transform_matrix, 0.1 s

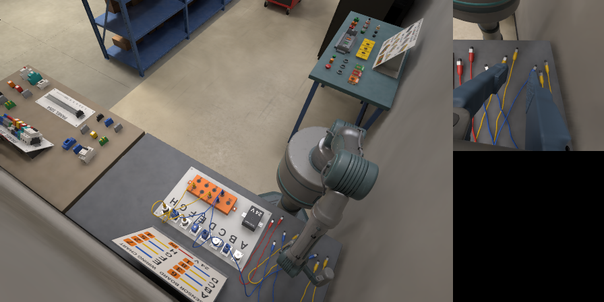R 363 -215 146, -16 58 -80, 93 36 7, 38. Base. Camera 493 -655 1254, -52 18 -84, 25 97 5
matrix: -0.329 0.930 -0.165 0.363 0.733 0.361 0.577 -0.215 0.596 0.069 -0.800 0.146; gripper: 0.038
base: 0.000 0.000 0.000

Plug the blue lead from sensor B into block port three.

matrix: -0.235 0.967 -0.097 0.367 0.689 0.236 0.686 -0.203 0.686 0.094 -0.721 0.132
